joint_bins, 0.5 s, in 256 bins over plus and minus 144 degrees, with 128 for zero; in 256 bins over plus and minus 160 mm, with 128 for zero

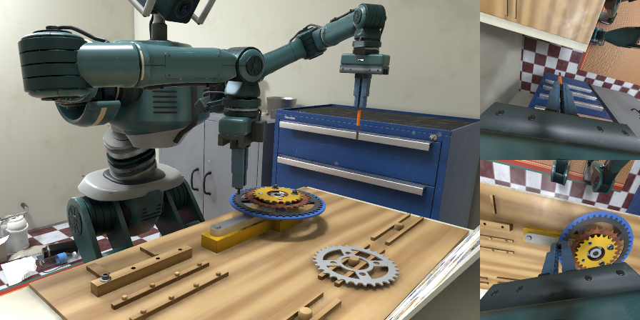R joints 99 35 -90 113 -82 91 -126, 394 -99 109, 1 0 -100, -40 92 0, 8. L joints 144 62 -126 102 115 -98 125, 408 346 233, 0 0 -100, -100 -3 0, 4. Torso joints 322. Base. Camera 875 -647 321, -64 73 -23, 75 67 4

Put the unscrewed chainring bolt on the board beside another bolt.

129 144 127 131 128 129 167 0 128 128 128 128 128 128 128 1 128 128 128 128
